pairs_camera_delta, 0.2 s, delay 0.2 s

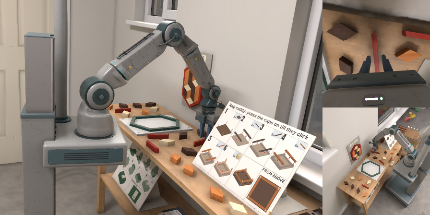R 211 139 1592, -9 96 28, 66 27 -70, 32. Base. Camera 585, 9 -96 -27

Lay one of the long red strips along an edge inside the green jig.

position x=-1 y=+9 z=+3 rotation rx=+0.0 ry=+0.0 rz=-0.1 | base forward=+0 left=+0 turn_left=+0.0
